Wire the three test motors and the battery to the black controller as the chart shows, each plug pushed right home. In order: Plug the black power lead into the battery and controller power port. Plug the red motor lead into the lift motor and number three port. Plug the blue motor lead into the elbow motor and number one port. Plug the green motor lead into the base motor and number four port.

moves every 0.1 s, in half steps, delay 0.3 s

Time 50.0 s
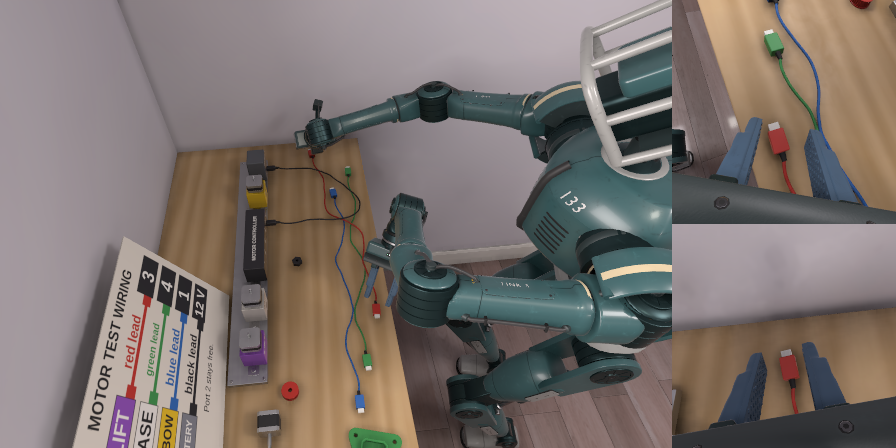C551 R479720512484571569598500522034e561666484 L522721375472578445411500546040e533646336

R500528500 L499528501
R499514499 L500514500
hold
hold
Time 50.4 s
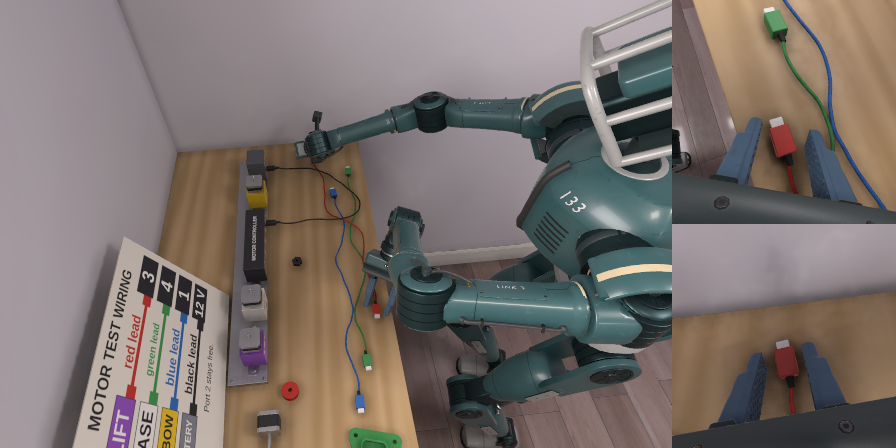C551 R479730512484571569598500522034e559670480 L521730374471578445411500546040e533652337

R500504500500500500466 L500508500500500500460
hold
hold
hold
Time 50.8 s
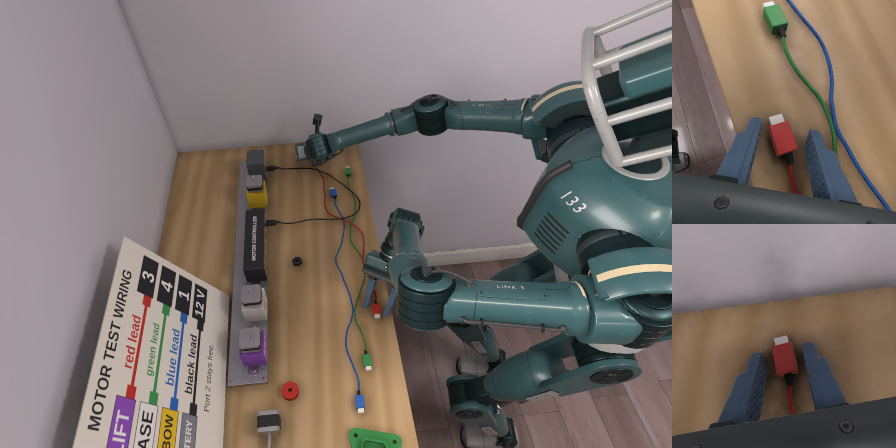C551 R479731512484571569597500522034e559671479 L521731374471578445411500546040e533653338

L497508500503500500500
hold
hold
hold
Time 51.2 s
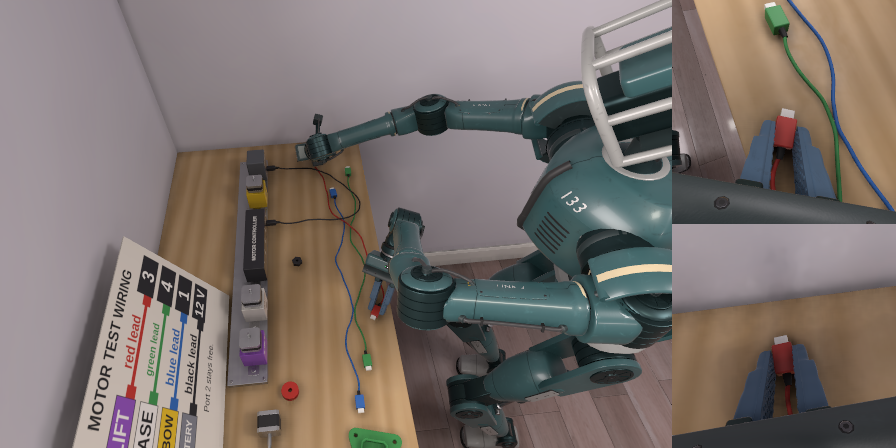C551 R479731512485571569598500522017e559671479 L522731374471578444411501546017e533653338

R504480498 L499488501
R513452498 L502468504
R523422501 L507446504
R531412498500500500500 L511434502500502500500
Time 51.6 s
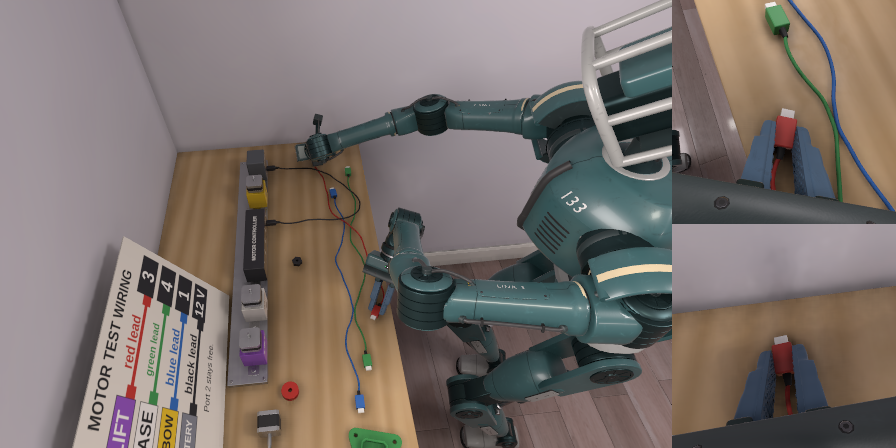C551 R479731512484571569598500522017e559671479 L522731374471578444411501546017e533653338

R544414493500498500500 L514430493500508500500e500442484
R557424489500496500500 L515430486500514500500e503426481
R571436486500494500500 L518432476499518499500e505430473
R580446480501494499500 L521436470499522499500e508440461
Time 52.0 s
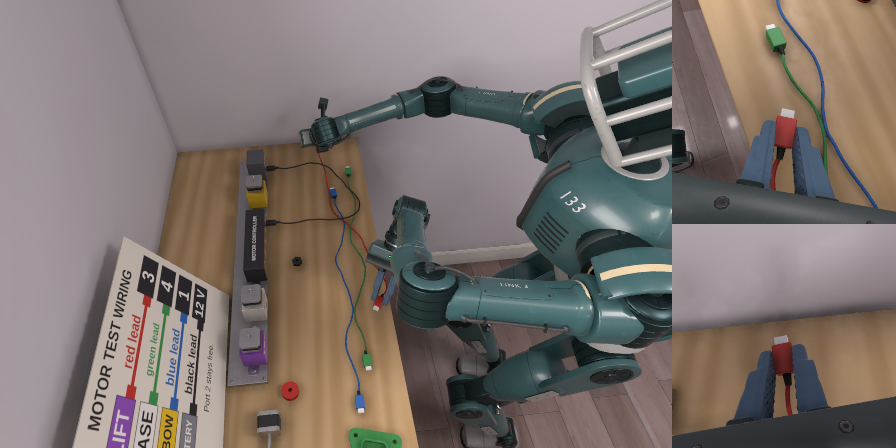C551 R484716511483571569597500523017e564665489 L523719375470579446412500548017e533647336

R584454478500494497500 L519440469500524500500e512440457
R582456479500494497500 L518442471500522500500e518432462
R578460481499494499500 L517448472499520499500e521436468
R570464482500494500500 L514456475499518499500
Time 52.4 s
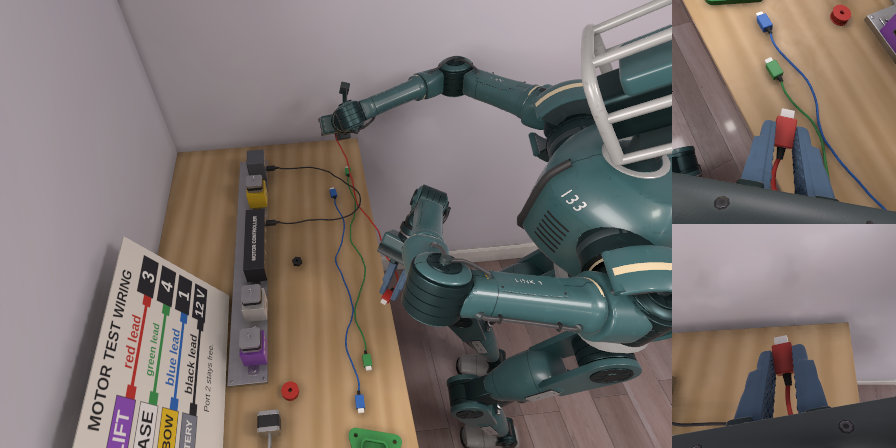C551 R499703508480570568596500528017e575659502 L527705370463579451420500560017e534633330

R557468484 L513462479500514500500
R545476489501496499500 L512468484500512500500
R525486493 L505482491
hold
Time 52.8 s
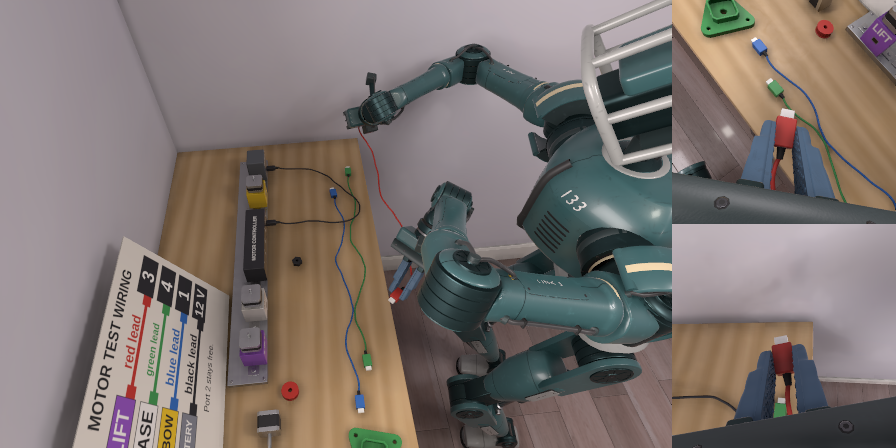C551 R514695503477571567595501533017e587656510 L530695364456579457430500571017e538620322

R500500500 L499500499
hold
hold
hold
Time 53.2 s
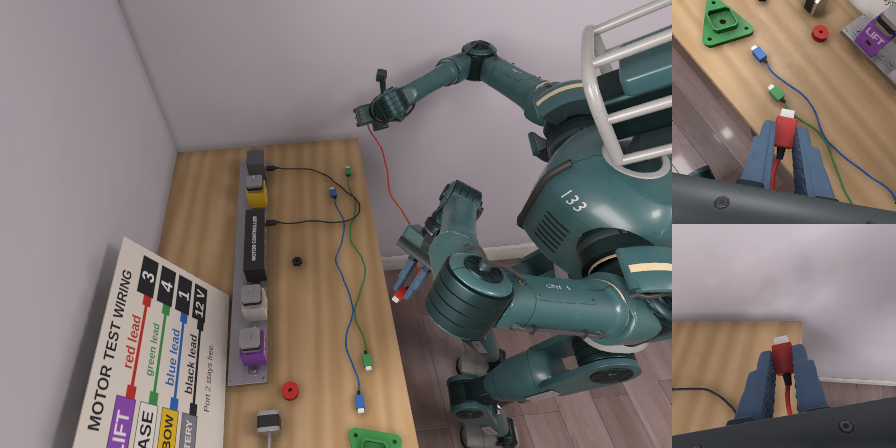C551 R519692502476571567594500534017e590654512 L531692362454579458433500574017e539618318

L499500501
hold
hold
hold
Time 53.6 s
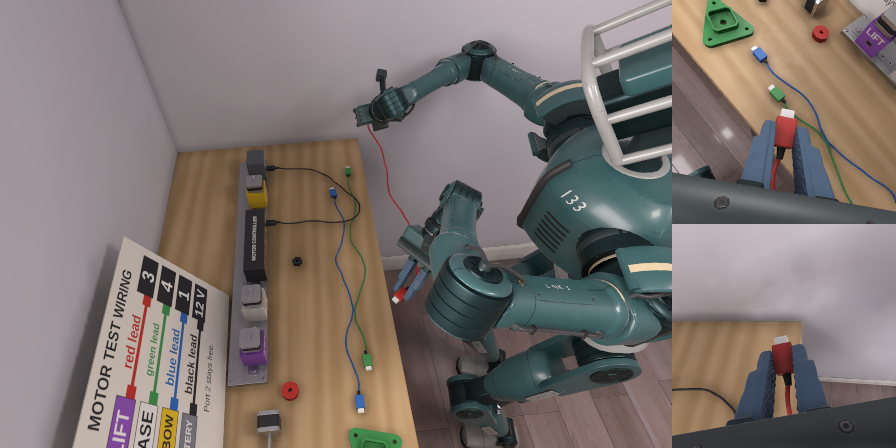C551 R519692502476571567594500534017e590654512 L531692362454579458433500574017e539618318

hold
hold
hold
hold
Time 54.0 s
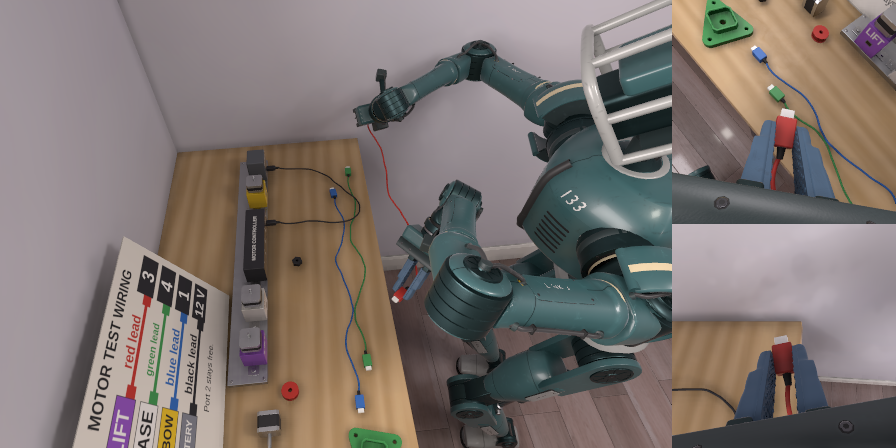C551 R519692502476571567594500534017e590654512 L531692362454579458433500574017e539618318

hold
hold
R489494477500490500500 L487492497500508500500
R477486453500478500500 L473482492500514500500
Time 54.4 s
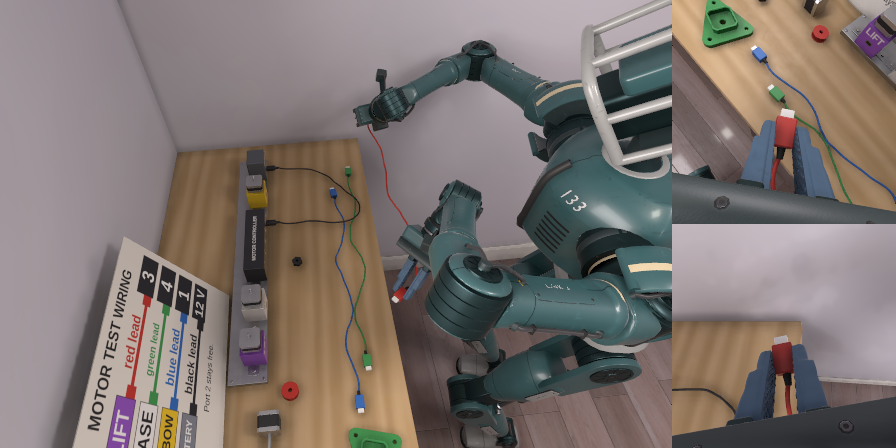C551 R519692502476571567594500534017e590654512 L531692362454579458433500574017e539618318

R469480432500470500500e474488487 L458476487500520500500
R464478426500464500500 L452472487500522500500
R461476420500462500500 L448470486500524500500
R462478419500462500500 L445468486501526501500
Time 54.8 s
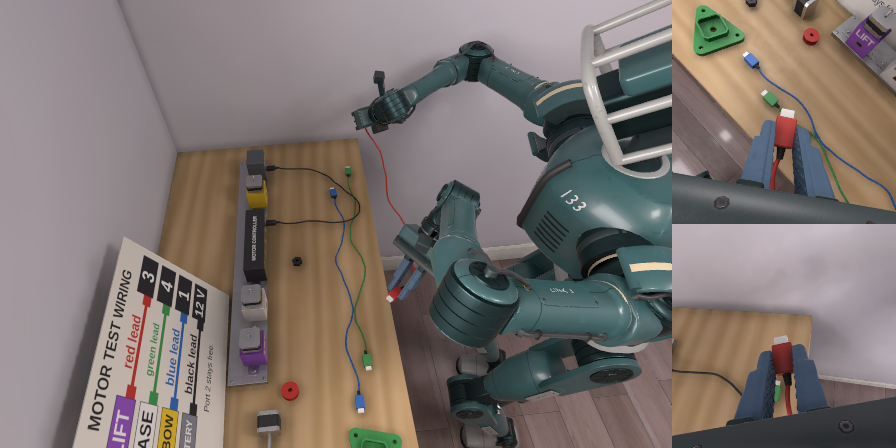C551 R516690496470571564590500543017e589654511 L527689361452579461438500578017e540617315

R464476417500462500500 L445468486500528503500
R464476417500462500500 L445466486499526501500
R464478417500462500500 L445468486500526500500
R464478417500462500500 L445468486500526500500
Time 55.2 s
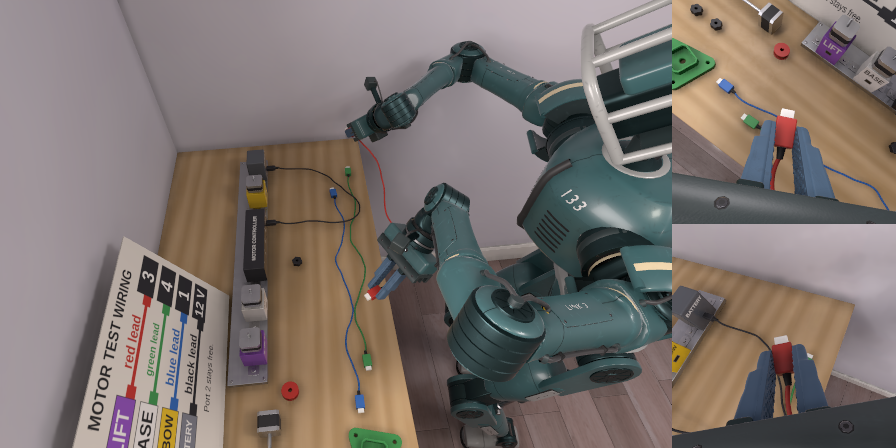C551 R508685479454571554575500566017e582652508 L516683359446579471453500588017e544615304

R464478417500462500500 L447470485500526500500e524500460
R464476417499462501500e470486476 L445472486500526500500e522502463
R467476417499462501500e473484476 L443486486501526501500e515512468
R468476416500460500500 L440504487500526503500
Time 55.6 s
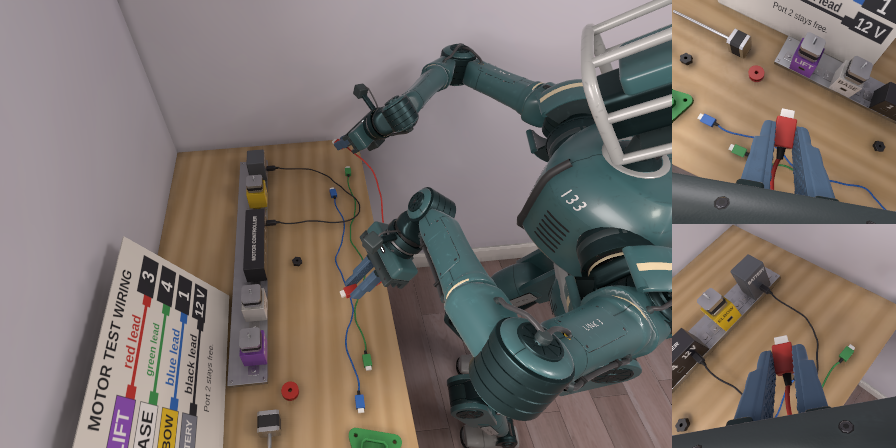C551 R500681462441571539555499584017e575651503 L505677356441579481470500595017e548615294

R467478417500460500500 L447532488499520501500
R465478416500462500500 L454552491500512500500
R465480416500462500500 L464564495
R464490417500462500500 L471570496
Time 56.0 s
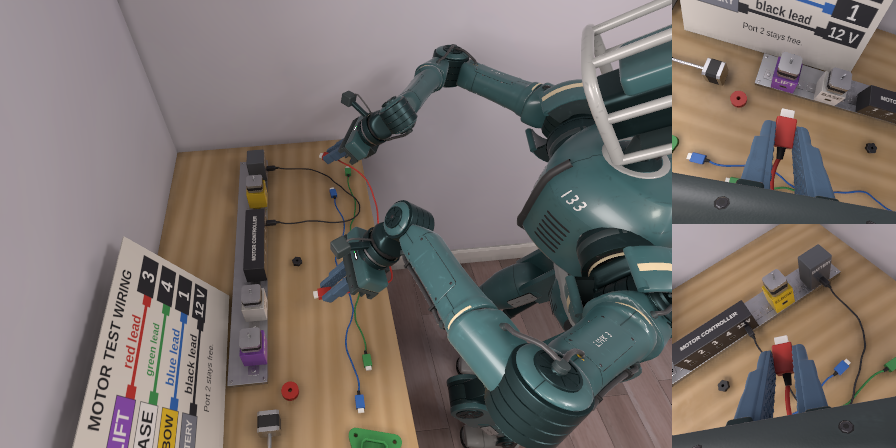C551 R493676444433571521529500596017e569648497 L492675353438578493488500599017e552617288

R459520426499466501500 L477572499e481528512
R455554439499474501500 L477572499e482526514
R458584463500484500500 L477572499
R462600482 L479572497
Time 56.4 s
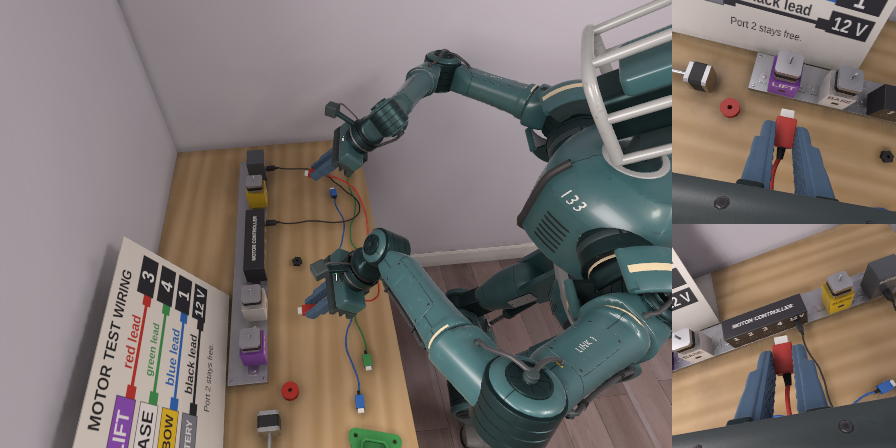C551 R485673427430571502502500600017e562647490 L485689352439579495492500600017e548625288

R464608495500498500500e495548482 L479570497499502501500
R466608499e494546479 L476566497
R466606499e496544478 L476556497500500500500
R467602498 L476548497
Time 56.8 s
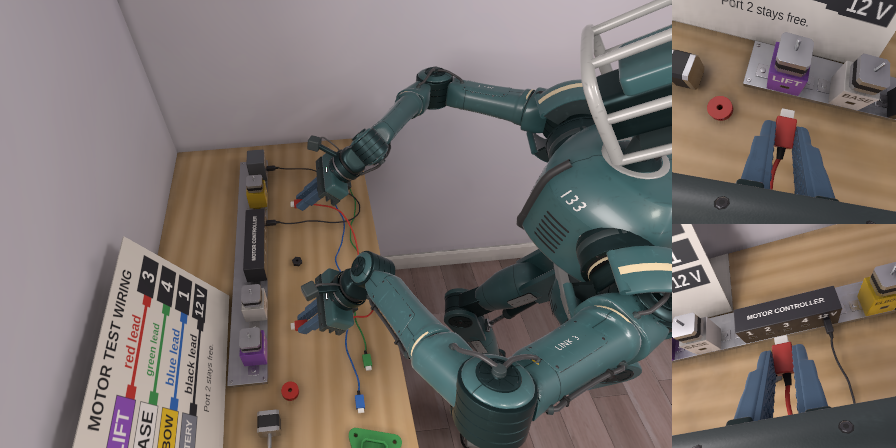C551 R476691419430571494492500600017e558655484 L481704352439579495492500600017e545631291

R466584499 L476538497
R466568499 L477532499
R469550499 L480524498
R477538499 L486518498
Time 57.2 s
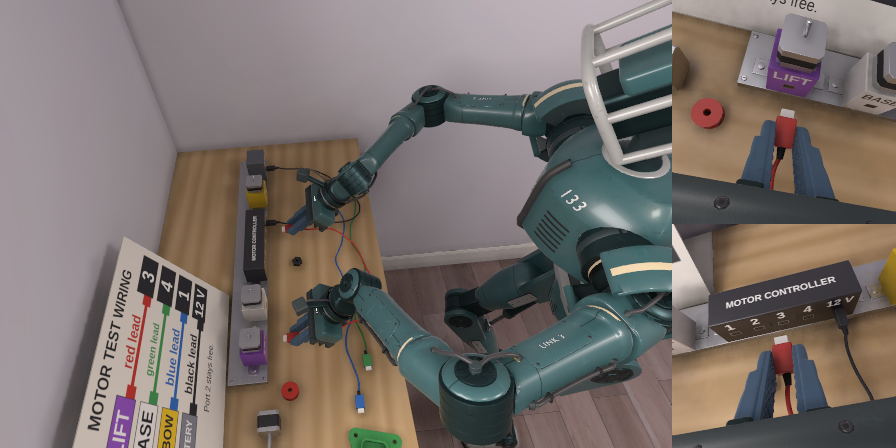C551 R469712419430571494492500600017e557664479 L475716351439579495492500600017e541638294

R486520501 L493510499
hold
hold
R501500501
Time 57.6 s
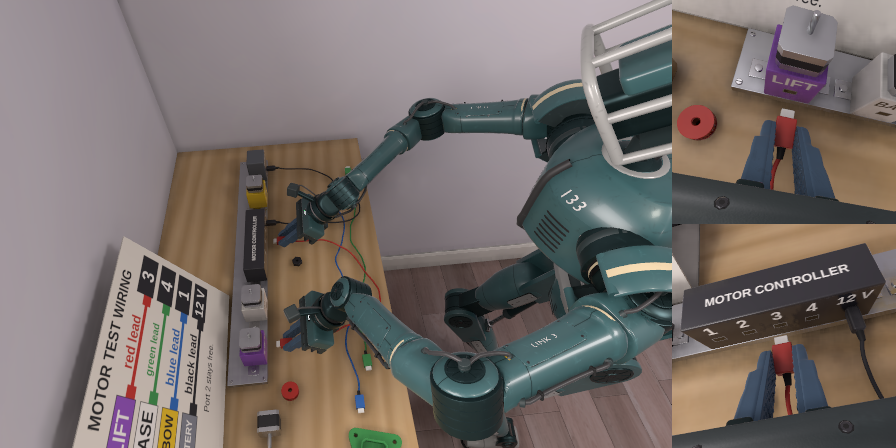C551 R463721418430571494492500600017e556670473 L472721351439579495492500600017e540642296

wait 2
R496504499 L496504499
R491510498500498500500 L491510498
R489512498 L486514498
R489512498 L483512498
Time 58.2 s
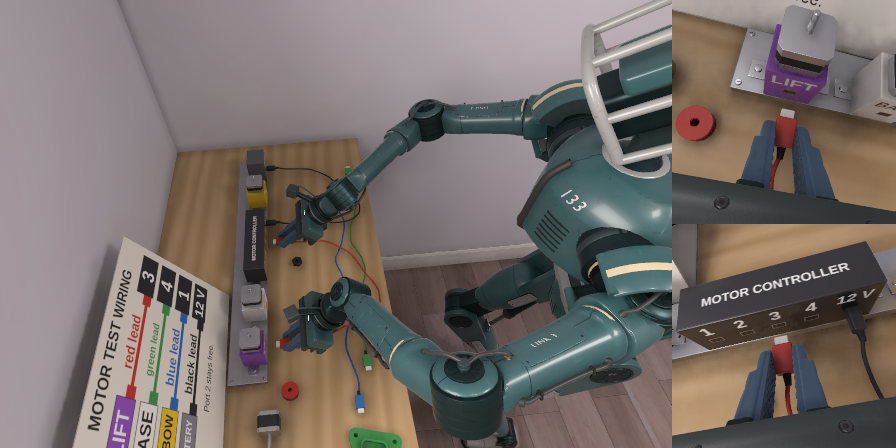C551 R463722418430571494492500600017e556670472 L472721351438579495492500600017e540642296

R487508499 L483508498
R487504499 L483504498
R489500498500498500500 L487502499
R489500498 L490500499e496494510
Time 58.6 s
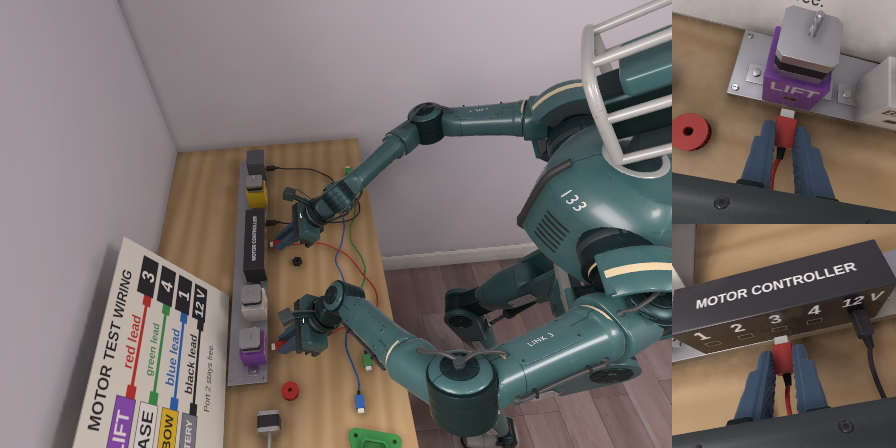C551 R461724418430571494491500600017e555671470 L469724351439579495492500600017e539644298

R487500499e495496490 L490500499e498496509
R487502499e495494488 L486498498e498500506
R482502500 L481500497
R477502499 L477500496
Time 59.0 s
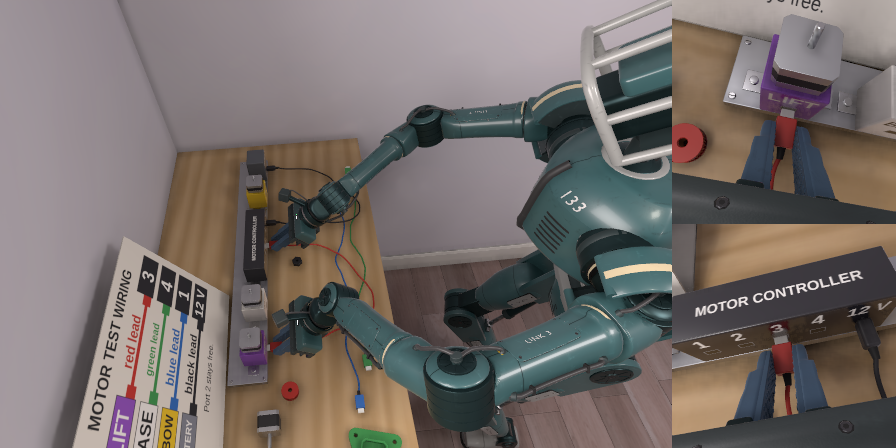C551 R458724418430571493490500600017e554671468 L466724351438579495492500600017e539644299

R474502499 L471500496
R474502499 L471500496
hold
hold
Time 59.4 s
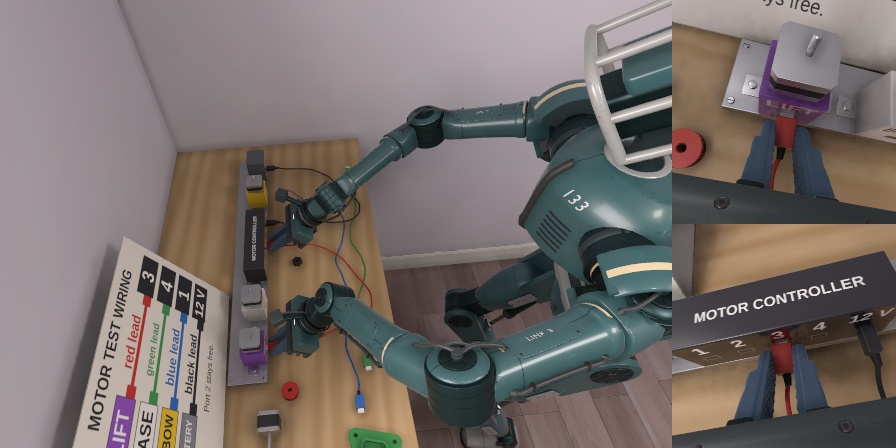C551 R456724418430571493490500600017e553670466 L464724351440580495492500600017e538644300

R487502499 L487500499
R494502500 L493500499
R497502500 L499500499
R500502500 L501500499
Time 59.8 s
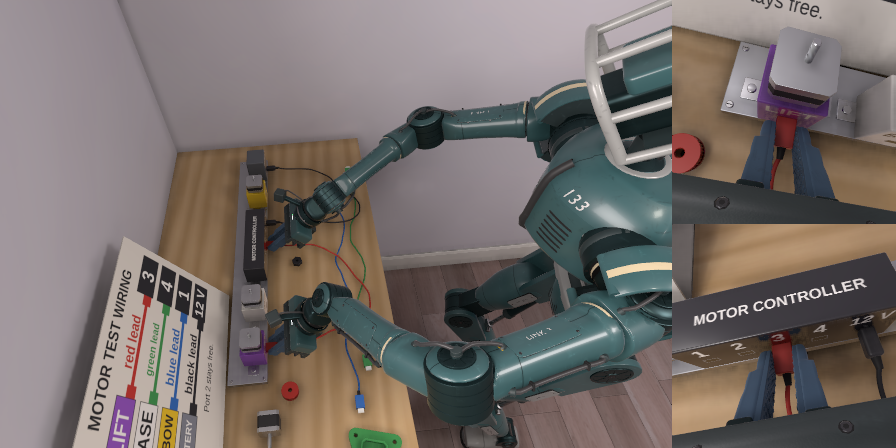C551 R456724418431572493490500600017e553670465 L464724350440580495492500600017e538645301

R501502501
L501500499
hold
hold
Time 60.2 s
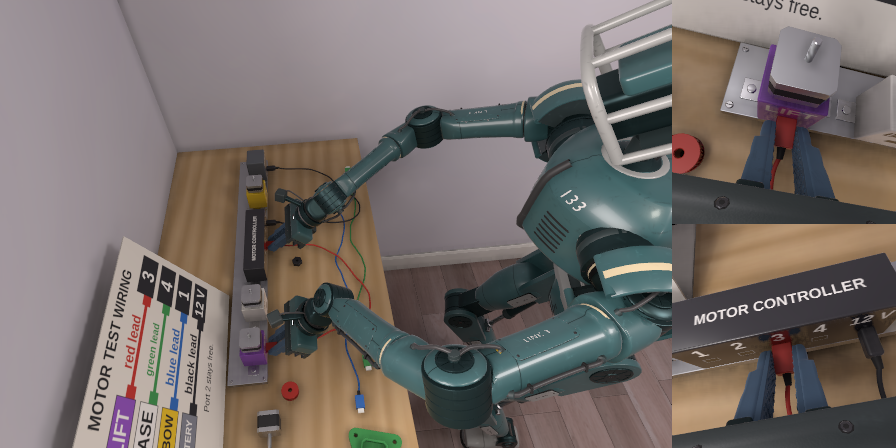C551 R456724418430571493490500600017e553670466 L464724350439579495492500600017e538644300

R500500500
R499502501500500500510 L500500500500500500510
R499502501500500500508 L500500500500500500508
R500500500
hold
R501494499 L503496500
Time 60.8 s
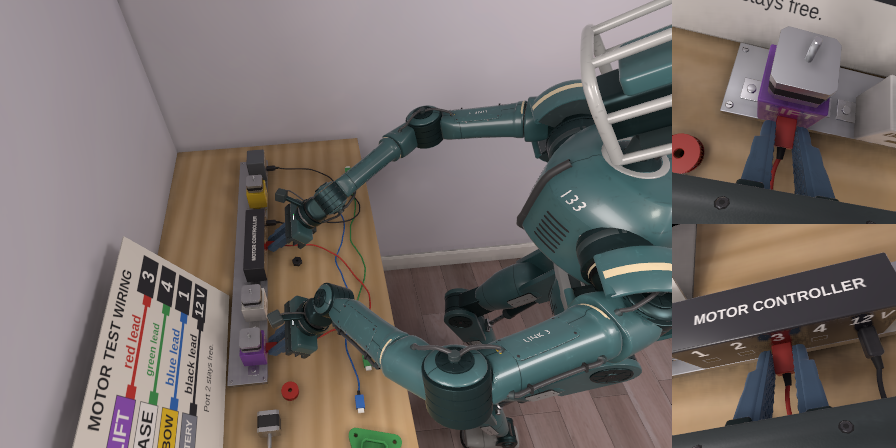C551 R456724418430571493490500600022e553671466 L464724350438579495492500600019e538645300

R510472501 L513474501
R523448504500502500500 L523450501500498500500
R538432515500510500500 L537434498500492500500e513458479
R546436527499518499506 L548438491500484500513e514456481
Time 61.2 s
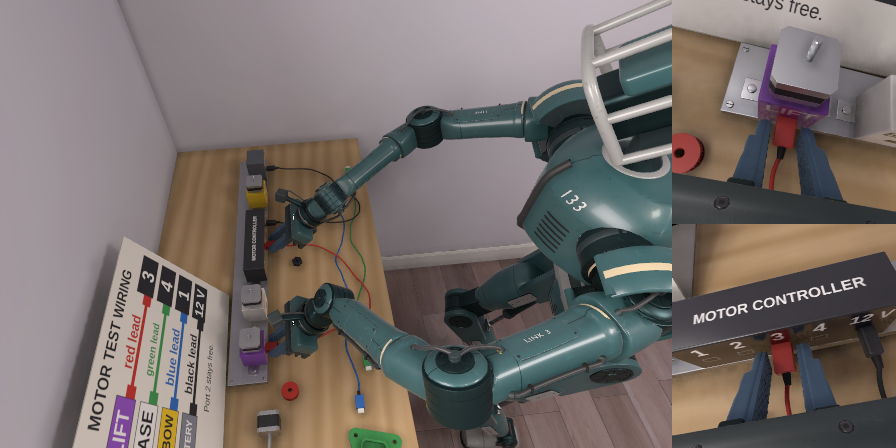C551 R456724418430571493490500600025e553670466 L464724350438579495492500600025e538644300

R541458539499528499500 L547460483500474500500
R534482546499534499500 L544482477500466500500
R533496548499536499500 L539496474499464499500
R534498549499536499500e508494518 L539498474499464499500
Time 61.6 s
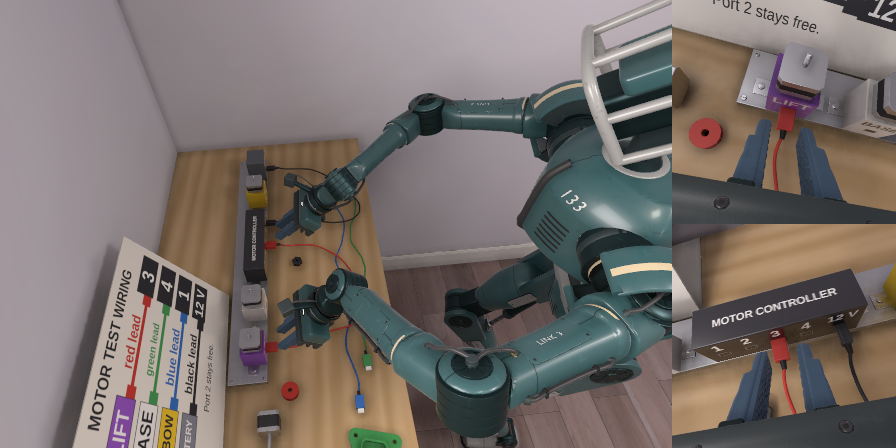C551 R463712421429571497497500600026e555666475 L471712350438578492487500599027e541637295

R534496549499536499500 L541498475501464499500
R534496549500536497500 L541496475500464500500
R534498549500538497500 L541498475500464500500
R534498549499538499500 L541498478500466500500
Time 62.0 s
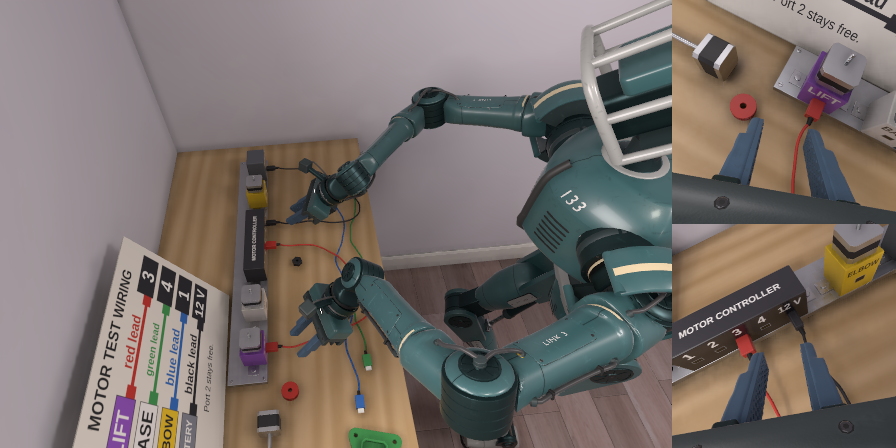C551 R471710430431571514522501598031e557665479 L480709344442578477463500593038e542635295

R534498549499536499500 L542498476501464499500e499496504
R534496549500536497500 L542498476500464497500
R535496547500536497500 L542496476499464499500
R537498546499536499500e502492507 L541498475500464500500
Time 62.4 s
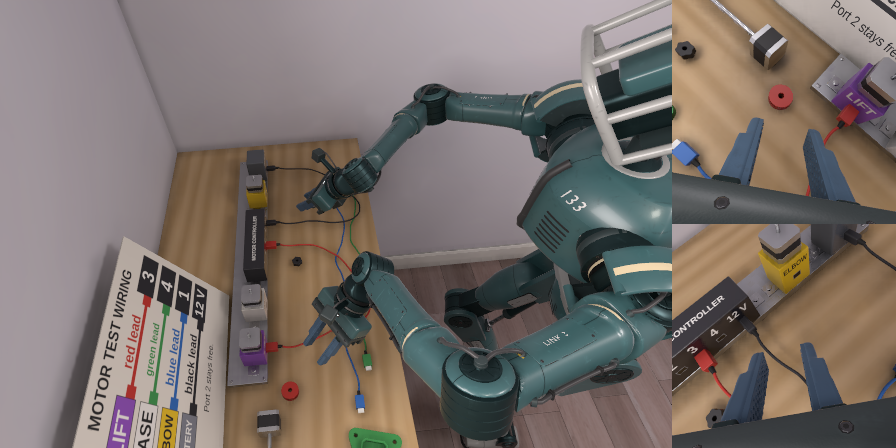C551 R478709441438572531547502588031e559665482 L488708339450578463440499580038e542635294

R537498546500536500500e502478513 L541498475500464500500
R537496546501536499500e501472511 L542498476500466500500
R537496546500536497500e501476508 L544498477500466500500
R535500545499536499500e502476510 L541500478501464499500
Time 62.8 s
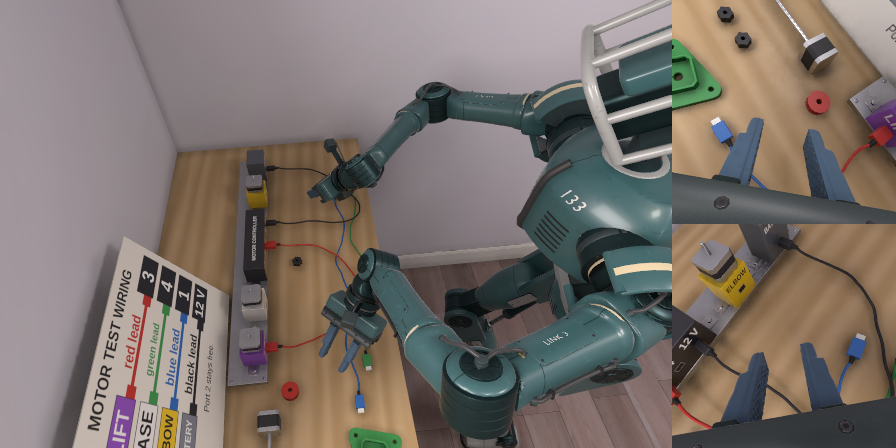C551 R486708451449573546568501573031e560665484 L497708334461578451421500562038e542635294

R529512542499536499500e499482504 L534514477501464499500
R521526537500536497500e496488496 L526528477499466499500
R512540526499532499500e489498485 L516540479499470499500
R504546520499526499500e490508484 L506544484500476500500
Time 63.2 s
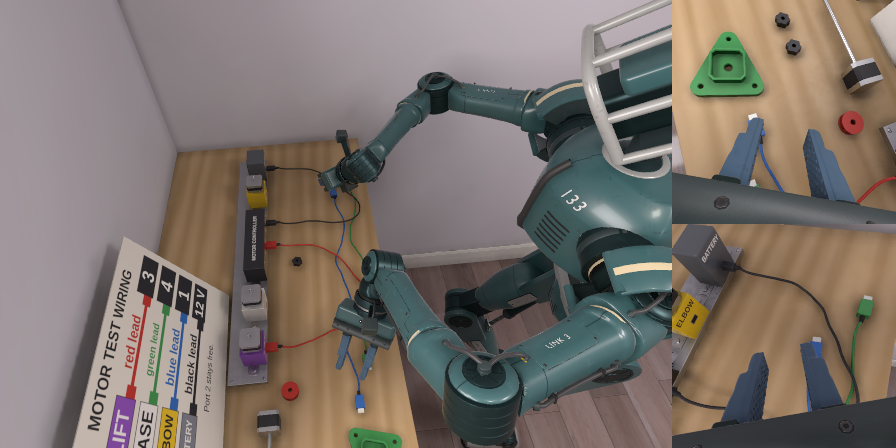C551 R493707460463574557585501553031e561659487 L506707329475579444408500540038e542635293

R502544515499520499500 L502542486500480500500
R499534510499516499500 L501534490500484500500
R500520506 L500520494
hold
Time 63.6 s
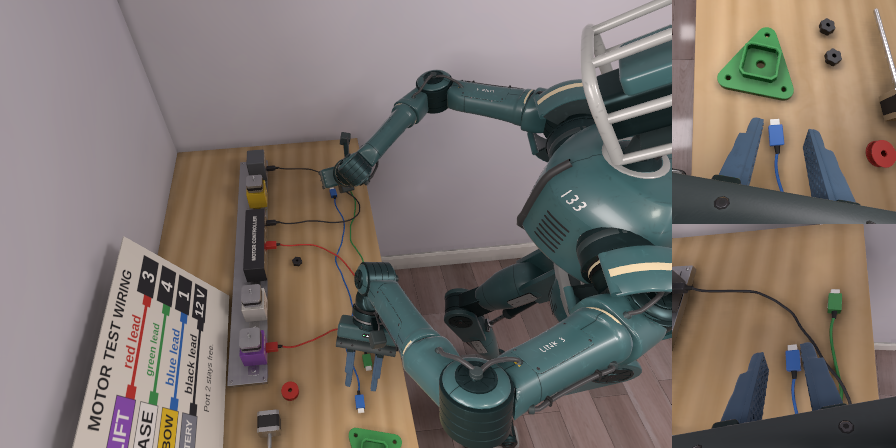C551 R496715467478574563595500532031e559659485 L510714324488579439402500519038e542640293

R500500500500500500500
hold
hold
R497520503 L500518497
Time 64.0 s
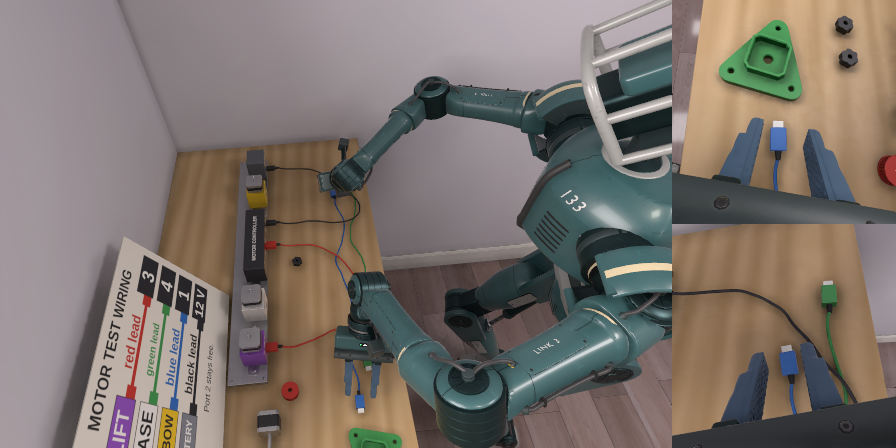C551 R497720468483575564597500525031e559661483 L510719323493578438401500512038e541643294

R496538504 L500538497
R496550504 L500548497
R496546504 L499546499
R499538504 L500536497
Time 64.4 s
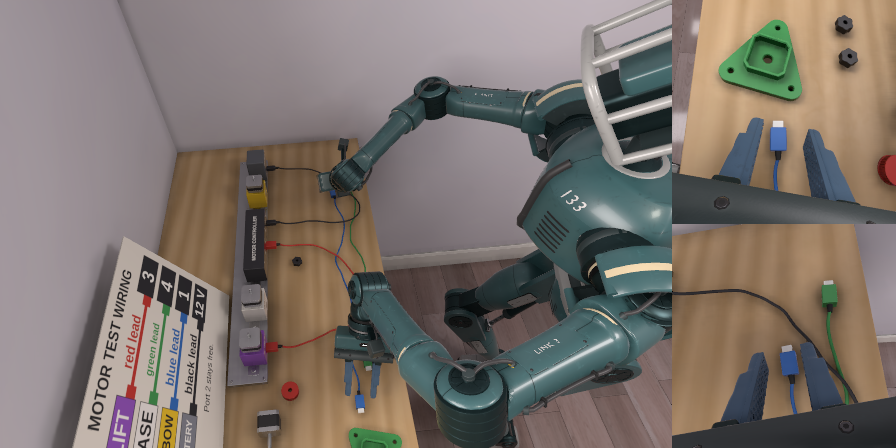C551 R496721468483575564597500525031e559662483 L510720323492579439401500512038e541644294

R500526500 L500528500
R500514500 L500514500
hold
R500504500500498500500
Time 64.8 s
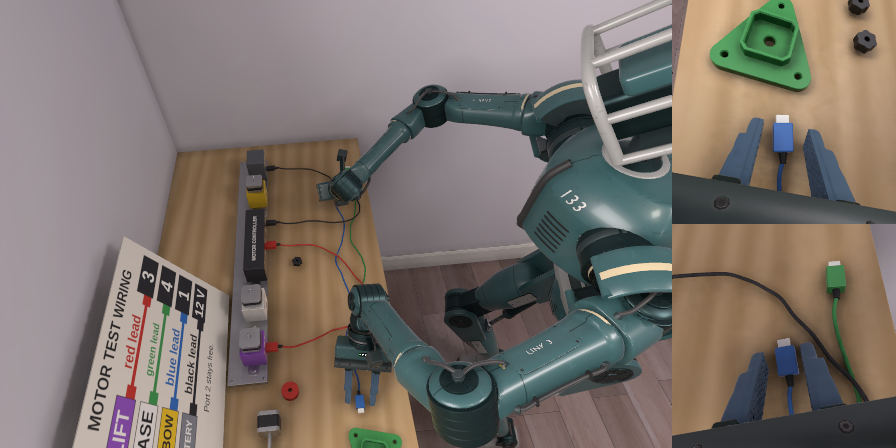C551 R496730469484575565597500525031e559666481 L510730322493578438401500512038e540649296

R500504500500498500469 L500504500500500500462
hold
hold
hold
